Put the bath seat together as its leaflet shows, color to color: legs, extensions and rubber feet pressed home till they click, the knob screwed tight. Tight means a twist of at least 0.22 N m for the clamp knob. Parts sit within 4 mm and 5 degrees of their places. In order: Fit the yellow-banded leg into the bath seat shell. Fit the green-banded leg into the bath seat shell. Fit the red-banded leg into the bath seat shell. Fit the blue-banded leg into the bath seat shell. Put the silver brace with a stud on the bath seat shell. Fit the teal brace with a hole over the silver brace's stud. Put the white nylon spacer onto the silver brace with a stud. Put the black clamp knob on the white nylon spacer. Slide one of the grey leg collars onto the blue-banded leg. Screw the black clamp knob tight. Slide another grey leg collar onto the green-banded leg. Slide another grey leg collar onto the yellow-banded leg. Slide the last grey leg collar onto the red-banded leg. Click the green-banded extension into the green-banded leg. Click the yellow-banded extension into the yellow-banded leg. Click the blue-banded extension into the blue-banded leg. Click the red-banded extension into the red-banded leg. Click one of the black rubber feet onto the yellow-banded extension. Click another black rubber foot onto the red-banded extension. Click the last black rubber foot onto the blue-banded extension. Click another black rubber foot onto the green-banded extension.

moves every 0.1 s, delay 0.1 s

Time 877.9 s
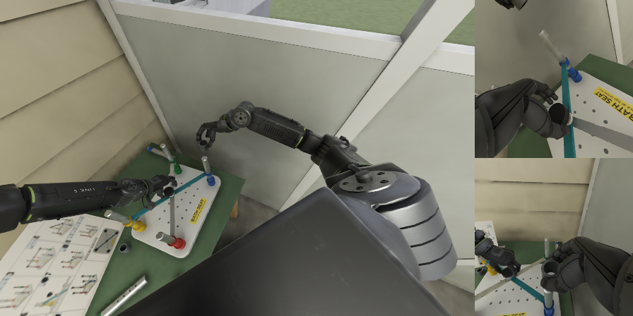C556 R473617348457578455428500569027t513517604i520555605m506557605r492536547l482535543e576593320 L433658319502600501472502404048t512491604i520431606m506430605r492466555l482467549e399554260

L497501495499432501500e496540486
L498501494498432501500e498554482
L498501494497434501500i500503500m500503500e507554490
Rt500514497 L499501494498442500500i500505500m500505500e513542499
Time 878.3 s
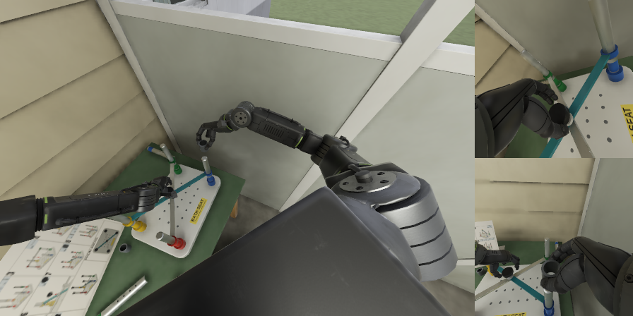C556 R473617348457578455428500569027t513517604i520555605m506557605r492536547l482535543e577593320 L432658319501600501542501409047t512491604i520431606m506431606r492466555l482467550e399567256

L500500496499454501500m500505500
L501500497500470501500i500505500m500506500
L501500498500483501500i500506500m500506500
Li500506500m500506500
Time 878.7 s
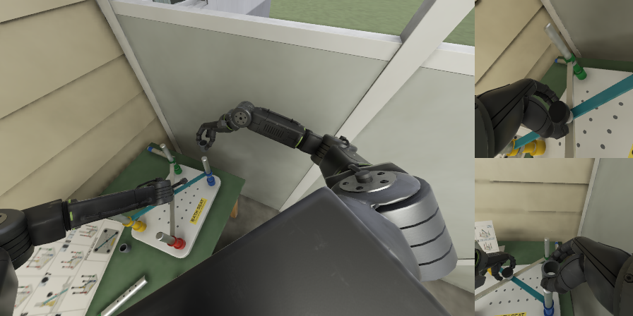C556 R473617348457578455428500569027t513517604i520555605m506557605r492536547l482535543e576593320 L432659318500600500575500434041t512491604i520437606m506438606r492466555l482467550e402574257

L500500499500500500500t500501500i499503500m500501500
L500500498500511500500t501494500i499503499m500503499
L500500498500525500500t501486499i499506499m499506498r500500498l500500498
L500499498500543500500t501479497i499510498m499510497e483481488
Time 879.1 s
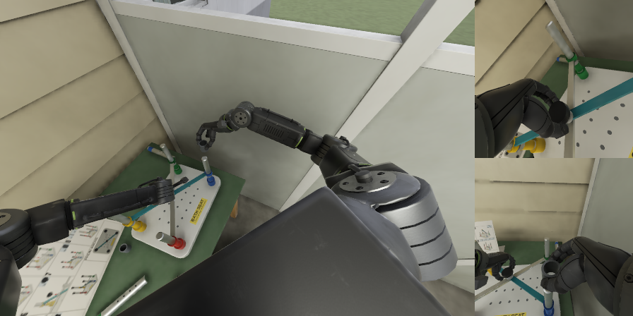C556 R473617348457578455428500569027t513517604i520555605m506557605r492536547l482535543e577593320 L432659318500600500570500429035t513487605i520439605m505440605r492466555l482467549e402574256

L501499499500559500500t501481496i499511497m499510496r500500497
L500499499500570500500t501479495i499514497m500512496l501500498e479475482
L501499498500575500500m500512496r500500498e485469491
L500499498500577499500t500479495r500500498l501500498
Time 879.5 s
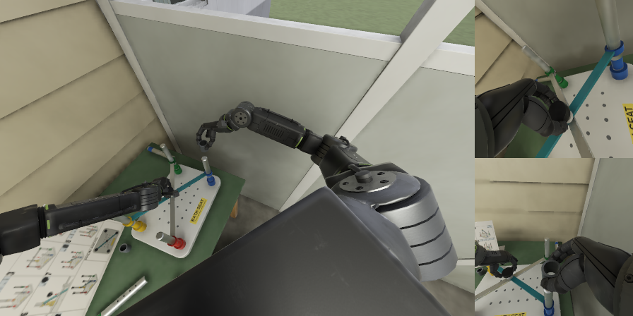C556 R473617348457578455428500569027t513517604i520555605m506557605r492536547l482535543e577593320 L432659318500600500502500400033t513486604i521440606m505441605r492467552l483467547e396567252

L500499497500577499500i498513497r500500498l500500498
L500499497500577499500
L499498498500577499500r500500498l500500498e526484536
L499498498500578500500e526502529
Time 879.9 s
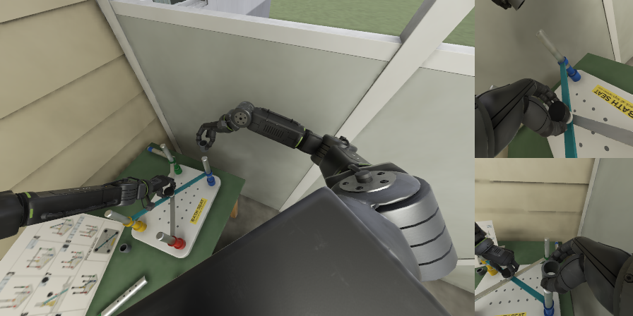C556 R473617348457578455428500569027t513517604i520555605m506557605r492536547l482535543e577593320 L433659318500600501436501423033t512486604i520441605m505441605r492467550l482467545e399557260

L499498497500578500500e524524522
L498499496499578501500t502478495m500510497r500499499l500499499e528537520
L497499496499576502500e533544519
L496499496499565502500e535542518
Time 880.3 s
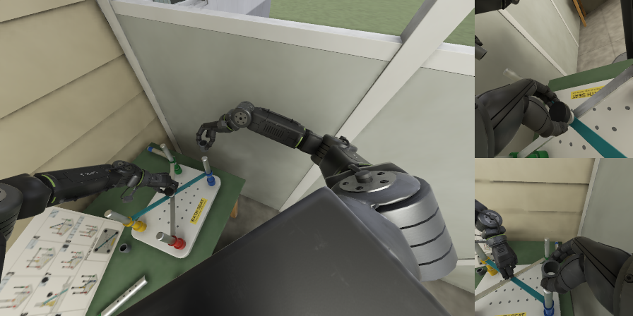C556 R473617348457578455428500569027t513517604i520555605m506557605r492536547l482535543e577593320 L433659318501600501400501495033t513487604i520441606m505442605r492466548l482466543e407564266

L497499496498552502500e534535516
L497499496498533501500r499499499l500499500
L498499497499518501500
hold
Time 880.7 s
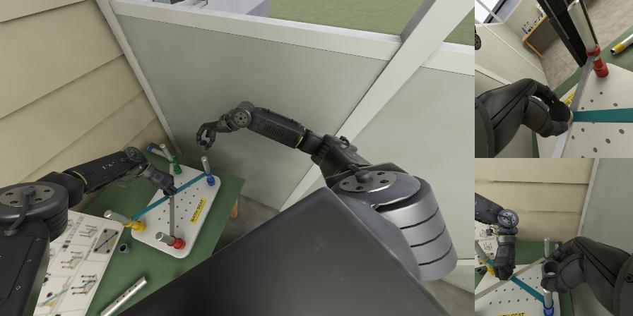C556 R473617348457578455428500569027t513517604i520555605m506557605r492536547l482535543e576593319 L432659318501600499408501540033t512486604i520441606m505441606r491465548l482466543e414573269

hold
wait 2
Lt501483497i499509498m500508497r500499499
L498499498t500494499i500503499m500503499r500499500
Lt500501500i500499500m500499500r500501500
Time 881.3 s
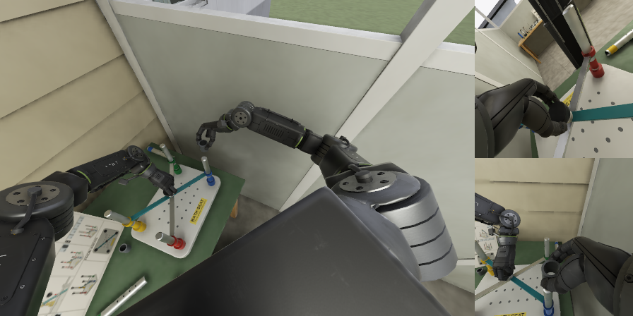C556 R473617348457578455428500569027t513517604i520555605m506557605r492536547l482535543e576593320 L432659318500600499409501542034t512487604i520440606m505440606r491464547l482465543e415573270

L498499498500498501500t500501500i500499500m500499500r500501500
L499499498500490501500t500502500i500499500m500499500
L499500498500479500500t500503500i500498500m500498500
L499500498501463500500t501505500i500493500m500494500r500500501l500500501
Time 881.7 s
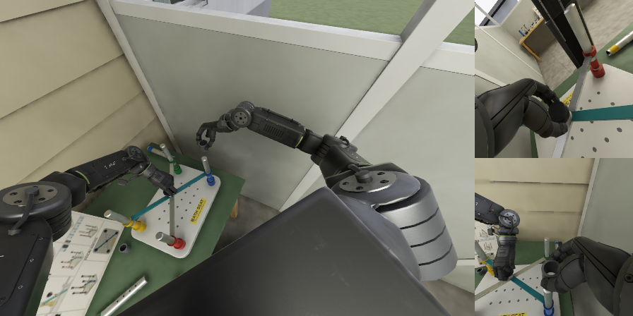C556 R473617348457578455428500569027t513517604i520555605m506557605r492536547l482535543e576593320 L432659318500600499406500535038t512489604i521438606m505438606r491465548l482465543e413572269

L499500499501448500500i499492500m500490499r500500503l500501503
Ri500495499m499492497 L499499499500438500500t501501500
L500498498500434499500m500497499r500501505l501501504
L501497498501432499500
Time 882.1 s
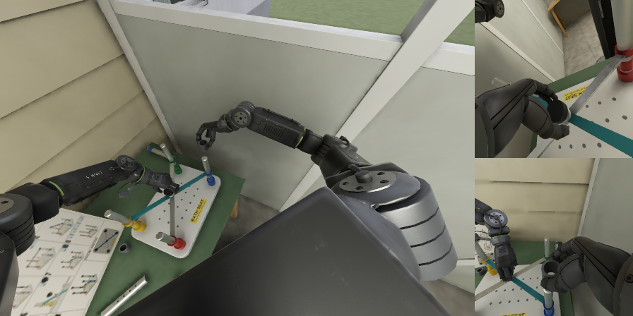C556 R473617348457578455428500569027t513517604i520555605m505557605r492536547l482535543e577593320 L432659318499600499402498478050t513492604i520430606m505429605r492466551l482466546e402568260

L502497498501432499500i500500499r500500504l500501503
L502497499501434499500r500500502l500501502
L502497499501436498500r500500502
L500498499502437499500e509474515
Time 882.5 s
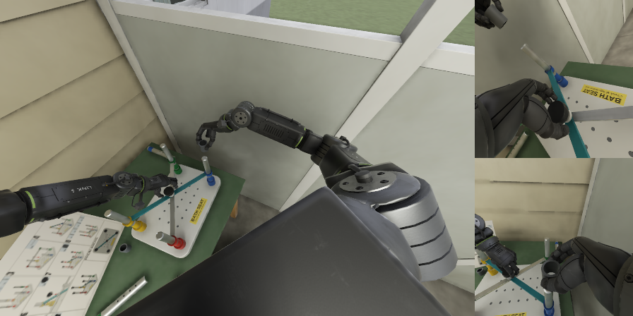C556 R473617348457578455428500569027t513517604i520555606m505557605r492536547l482535543e577593320 L433659318500600499439499420049t513491604i520430605m505430605r492466555l482468549e398557258

L498499498502435500500e505493507
L496500497500434501500e498515495
L497501494498433501500e495537486
L497501494497433501500e498547485
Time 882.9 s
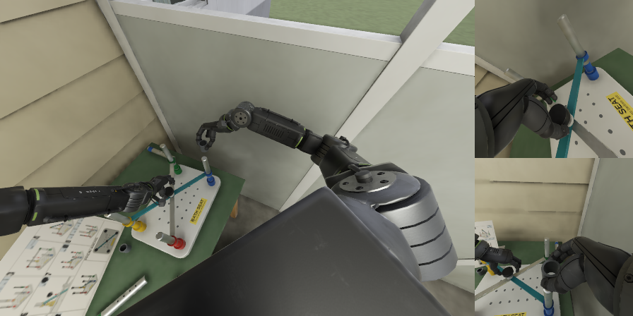C556 R473617348457578455428500569027t513517604i520555606m505557605r492536547l482535543e577593320 L433658319501600502504502400049t513492604i520430605m505430605r492466556l482468550e399558259

L498501493497433500500t500498500i500501500e507548493
L498501494498439500500t500495500i500505500m501504500e515538504
L500501495499449500500t500495500
L501500497500464501500t500495500i500505500m500505500
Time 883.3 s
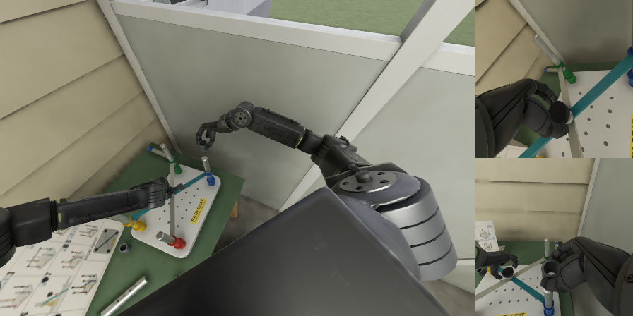C556 R473617348457578455428500569027t513517604i520555606m505557605r492536547l482535543e577593320 L432659318501600500565500424042t513488604i520434605m506432605r492466556l482468550e401571258

L501500498500479501500t500496500i500504500m500504500
Lt500496500i500504500m500504500
L500499499500498500500t500496500i500499500m500504500
L500499499500508500500t500501500m500504500
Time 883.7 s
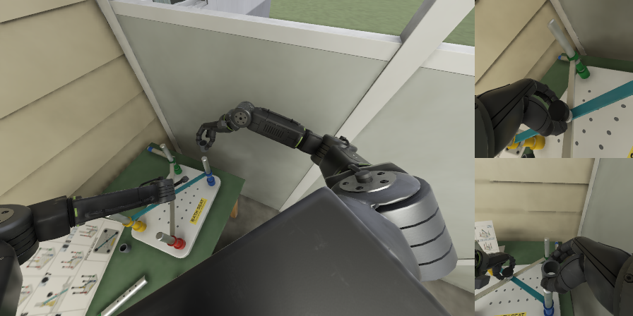C556 R473617348457578455428500569027t513517604i520555606m505557605r492536547l482535543e577593320 L432659318500600500577500436036t512485605i520436605m505436605r492466556l482468550e403573259

L500499499500520500500t500495499i500502500m500502500
L500500499500537500500t501487498i500506500m500504499r500500498l500499499e485485489
L500500499500554500500t500488498m500503499l501500498e478484479
L500499498500567500500r500500497e478477481
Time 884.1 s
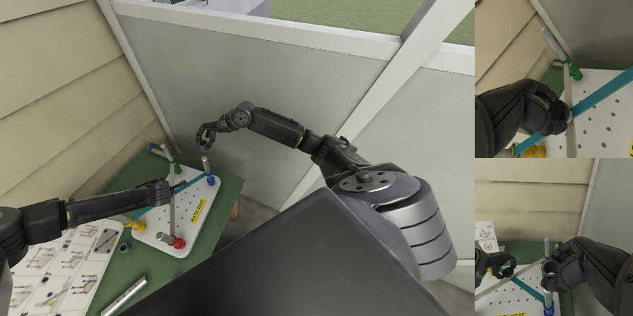C556 R473617348457578455428500569027t513517604i520555606m505557605r492536547l482535543e576593320 L432659318500600500554500416034t513484604i520437605m505437605r492466554l482467549e400570256

L500499498500574500500t500488498i499505499m500505499l501500498e482470487
L500499498501577500500t501486497i499506499m500506498r500500498l501500498
L500499498500577499500t501484496i499508498m500507498r500500498
L500499498500577499500t501481496i499509499m500508498r500500498l500500498
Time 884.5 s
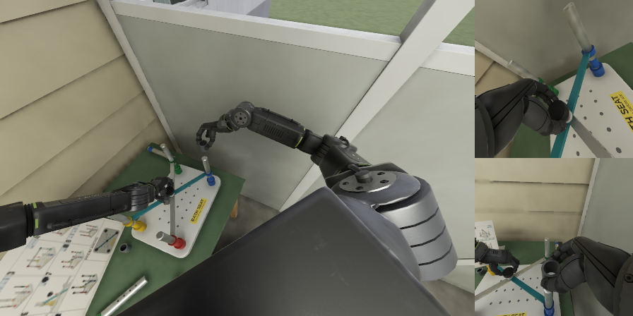C556 R473617348457578455428500569027t513517604i520555606m505557605r492536547l482535543e577593320 L433659318500600500479500402034t513483604i520437605m505437605r492467552l483467546e396561254

L500498498500577499500t502480495i499509498r500500498l500500498e521482531
L500498498500577499500r500500498e523500528
L500498498500578500500r500500498l500499499e522519521
L500499497499578501500t501480495r500499498l500499499e525535518
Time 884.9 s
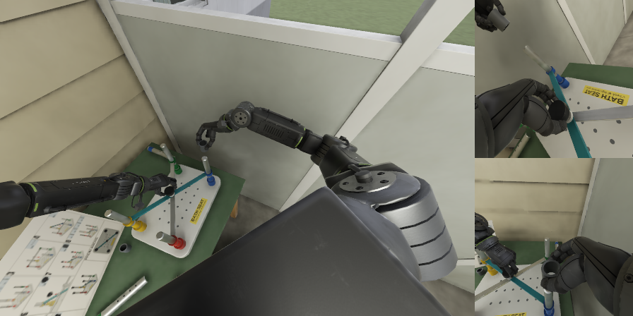C556 R473617348457578455428500569027t513517604i520555606m505557605r492536547l482535543e577593320 L433659318501600501414502449033t513484604i520438605m505438605r492467549l482467544e402558262

L499499497499577502500e531544518
L497499496499568502500
L498499496498556501500e537536519
L498499497498538501500e530525515
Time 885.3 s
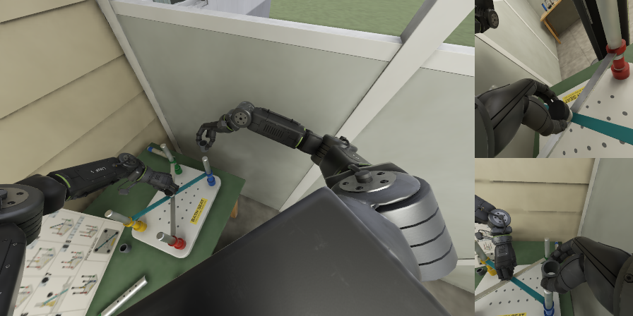C556 R473617348457578455428500569027t513517604i520555606m505557605r492536547l482535543e577593319 L432659318500600500404500528033t513483604i520437605m505438605r492466548l482466544e410570267

L499499497499522500500
hold
hold
hold
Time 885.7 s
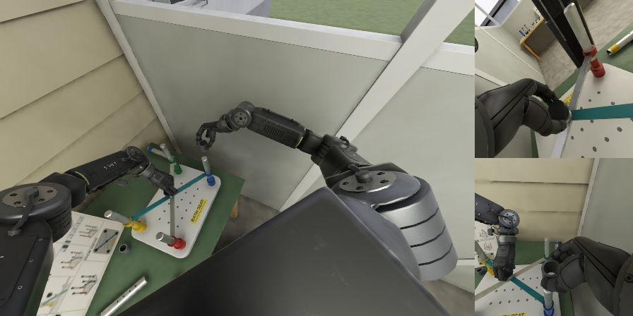C556 R473617348457578455428500569027t513517604i520555606m505557605r492536547l482535543e577593319 L432659318500600500408501540033t512483604i520437605m505437605r492466548l482466544e415573269

hold
L500499498t502483496r500499499
Lt501492499i500504500m500504499
Lt500501500i500499500m500499500r500501500
L500499498500498501500r500501501
L500499498500490501500t500501500i500498500m500498500
L500500498500479500500t500502500i500498500m500498500
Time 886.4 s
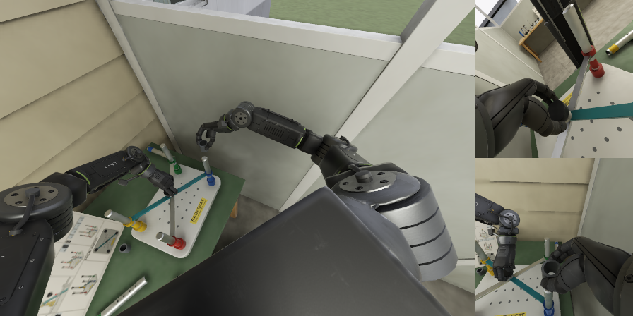C556 R473617348457578455428500569027t513517604i520555606m505557605r492536547l482535543e577593320 L432659318500600500408500539037t512485604i520435605m505436605r492466548l482466544e414573269

L499500498500462500500t500504500i500496500m500496500
L500499499500449500500t501506500i500496500m500495500r500500502l500501503
L500498499501439500500m500497500r500499504
L500498498501434499500l500501505
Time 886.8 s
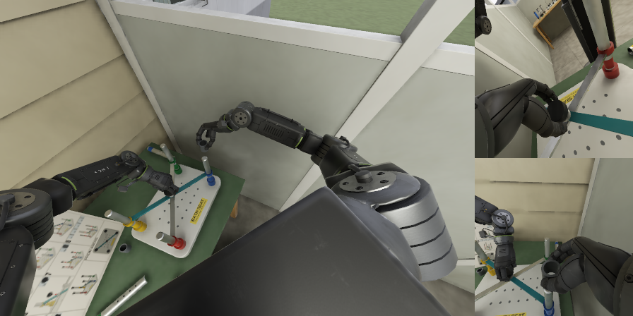C556 R473617348457578455428500569027t513517604i520555606m505557605r492536547l482535543e577593320 L432659318499600499400499502045t512489604i520431605m505431605r492466550l482467545e404569262

L500498498501432499500r500500502
Rt501514497i498494499 L501498498501432498500r500500502l500500502
L502498499501434498500l500500501
L502498499501437498500r499500502e507465516
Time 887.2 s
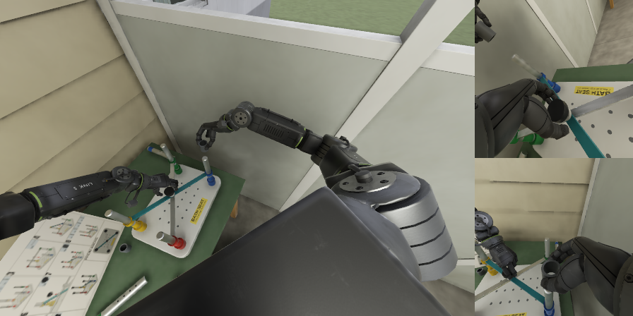C556 R473617348457578455428500569027t513517604i520555606m505557605r492536547l482535543e577593320 L432659318499600499423499436048t512491604i520431605m505431605r492466553l482468549e398561257

L500498499501438499500l500500501e511474518
L498499498501436501500e508492511
L496500497500434502500r500500501e499515496
L497501495498433502500e495539485
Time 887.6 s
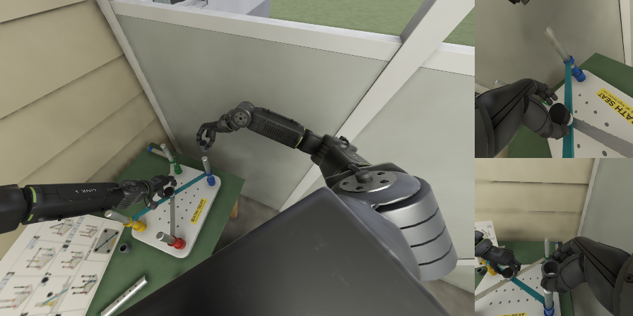C556 R473617348457578455428500569027t513517604i519555606m505557605r492536547l482535543e576593320 L433659319502600502479502402048t512492604i520431605m505431605r491466555l482468550e399556260

L497501494497433501500t500499500e498550484
L498501493497433500500i500501500m501501500e508548494
L499501494498439500500i500505500m501505500e515537504
L501501496499449501500m500505500
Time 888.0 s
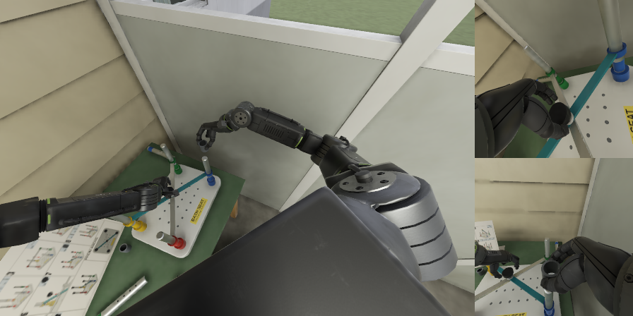C556 R473617348457578455428500569027t513517604i519555606m505557605r492536547l482535543e577593320 L432659318501600501548500413047t512491604i520431605m505431605r491466555l482468550e400569257

L501500497499465501500i500505500m500505500
L501500498500480501500i500505500m500505500
Li500505500m500505500
Li500502500m500505500
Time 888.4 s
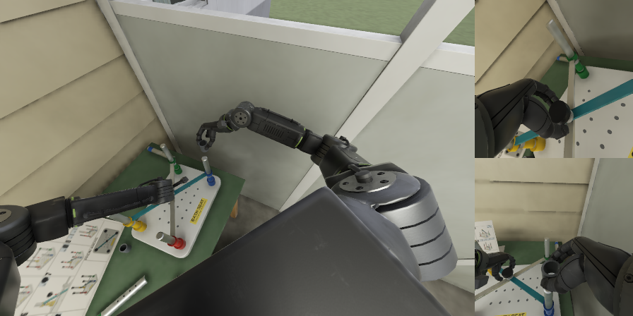C556 R473617348457578455428500569027t513517604i519555606m505557605r492536547l482535543e576593320 L432659318500600500577500437041t512491604i520437605m505438605r491466555l482468550e403574259

L500500499500507500500t500498500i500501500m500501500
L501500499500520500500t501492500i500503500m500502499
L500499499500538500500t501485499i499506499m500506498r500500498l501499498e485484490
L501499499500555500500t501479496i499510498m499509497e478481481
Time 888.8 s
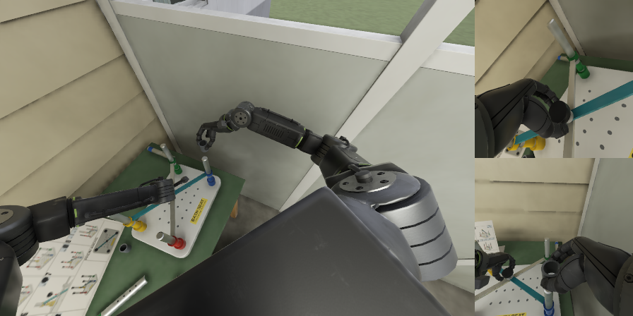C556 R473617348457578455428500569027t513517604i519555606m505557605r492536547l482535543e577593320 L432659318500600500571500430036t513487604i520438605m505440605r491466555l482468550e402572257

L500499499500567500500r500500498
L500499498500573500500t501479495i499513497m500511497r500500498l501500498e482471487
L500499498501576499500r500500498
L500499497500577499500m500511497r500500498l500500498
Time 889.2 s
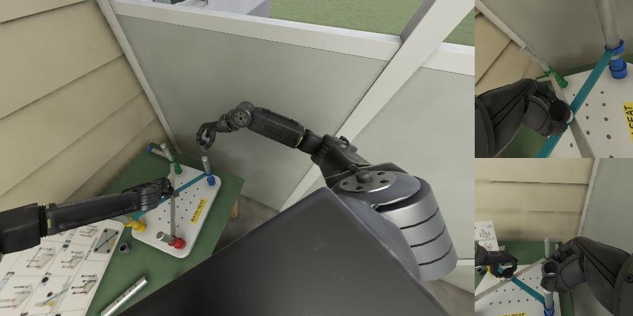C556 R473617348457578455428500569027t513517604i519555606m505557605r492536547l482535543e577593320 L432659318499600500511500401033t513485604i520439605m505441605r492466552l483467547e396564253

L500499497500577499500r500500498l500500498
Rt500514497i500494498 L500498497500578499500e521480531
L500498497500577499500m500512496r500500498l500500498e523497528
L500498497500577500500e522517521
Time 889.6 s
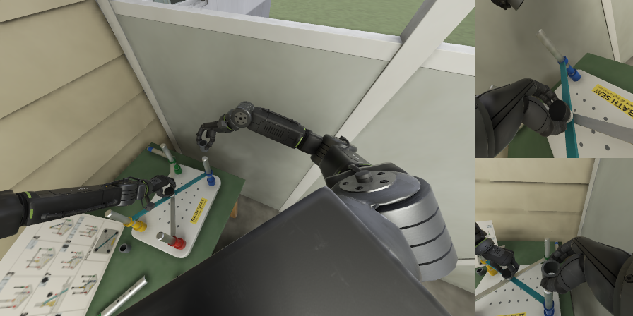C556 R473617348457578455428500569027t513517604i520555606m505557605r492536547l482535543e577593320 L433659318501600501427501431032t513485604i520439605m505441605r492466550l482467545e400557260

L499498496499577501500e524533518
L498498496499576502500t501479495m500510496r500499498l500499499e529543518
L497499495498568502500e534542518
L497499496498556501500e537535519
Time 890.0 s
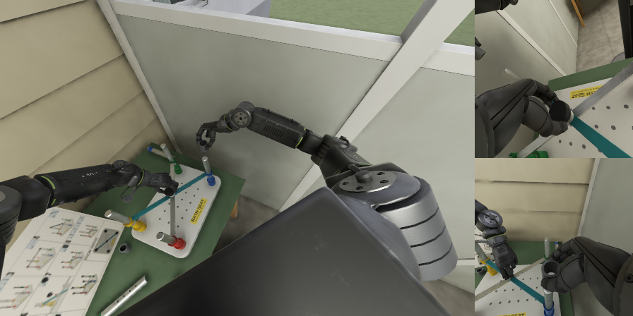C556 R473617348457578455428500569027t513517604i520555606m505557605r492536547l482535543e577593320 L433659318501600501400501497032t513486604i520440605m505442605r492465548l482466544e408567266

L497499496498538501500e529525515
L498499497499521500500
hold
hold
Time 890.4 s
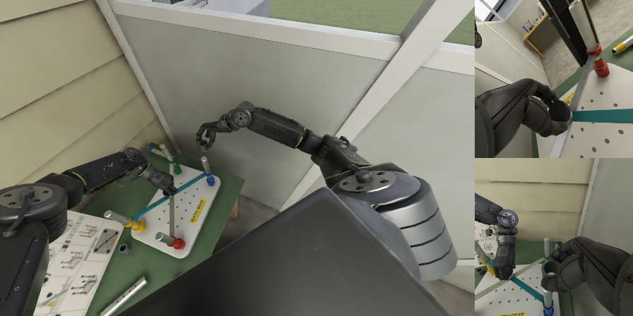C556 R473617348457578455428500569027t513517604i520555606m505557605r492536547l482535543e576593319 L432659318501600499407501537032t512486604i520440605m505441605r492465548l482466543e414573269

hold
hold
L499499498500500501500t502481496i499511498m500509497r500499499
Lt501491499i499505499m500504499
Lt500501500i500499500m500499500r500501500
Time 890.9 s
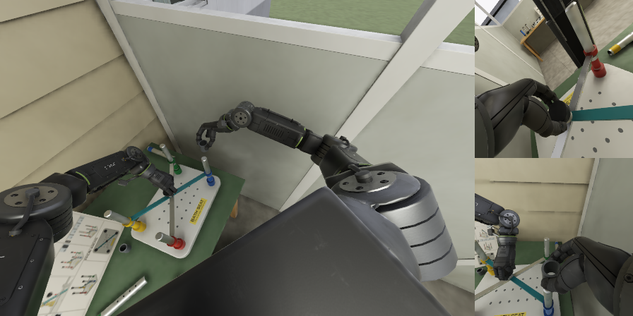C556 R473617348457578455428500569027t513517604i520555606m505557605r492536547l482535543e576593320 L432659318500600499408500539034t512486604i520439605m505441605r492464547l482466543e414573269

L499500498501499500500r500501500
L499500498501490500500t500502500i500499500m500499500
L500500498501478500500t500502500i500498500m500499500
L500500498500461500500t500504500i500497500m500497500
L500499498500448500500t501505500i500492500m500492500r500500502l500501502
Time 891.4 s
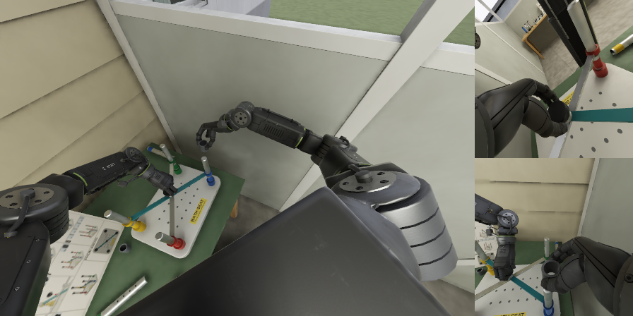C556 R473617348457578455428500569027t513517604i520555606m505557605r492536547l482535543e576593320 L432659318500600500404500528039t512488604i520436606m504437605r492465547l482466543e410572266

L500498499500438500500t501503500i500494500m501491500r500501505l500501504
L501498499501433499500t501501500m501494500r500501504
L501497499501431499500m501499500
L502497498501431498500t500499500m500501500r500500502l501500501
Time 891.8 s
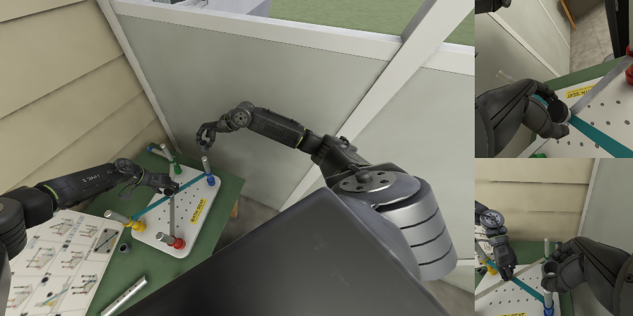C556 R473617348457578455428500569027t513517604i520555606m505557605r492536547l482535543e577593320 L432660318498600499406498467050t512492604i520430606m505429605r492466552l482467547e399566257

L503497498501431498500l501500501
L502497499502431498500r500500502l500500501e508464517
L500498499502431499500r500500502l500500501e510478516
L496499497501431500500l500500501e504499505
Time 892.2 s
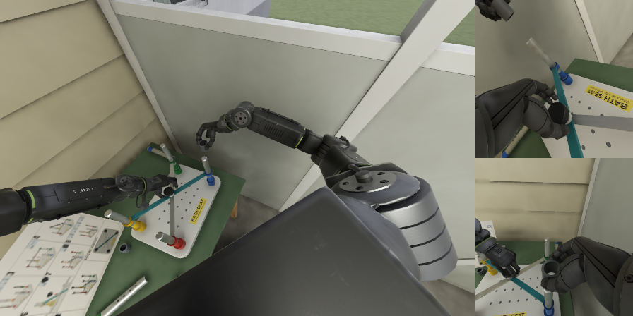C556 R473617348457578455428500569027t513517604i520555606m505557605r492536547l482535543e577593320 L433659319502600500451501413049t512491604i520430606m505430605r492466553l482467548e399555260

L495501495499431501500r500500502l500500501e498524493
L497501494498432501500l500500501e495544483
L498501493497432501500e500555483
L498501493497434500500t501500500i500503500m500503500e510551493
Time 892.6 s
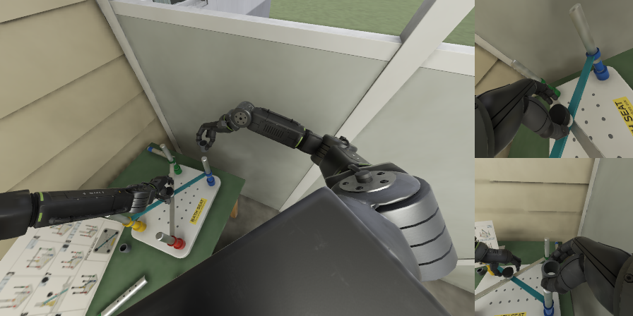C556 R473617348457578455428500569027t513517604i520555606m505557605r492536547l482535543e577593320 L433659319501600502530502405049t512491604i520430606m505430605r492466556l482467549e399565257

L499501493498442500500i500505500m500505500e516539503
L500500495499453500500m500505500
L501500496499469501500i500505500m500505500
L501499497499482501500i500506500m500505500
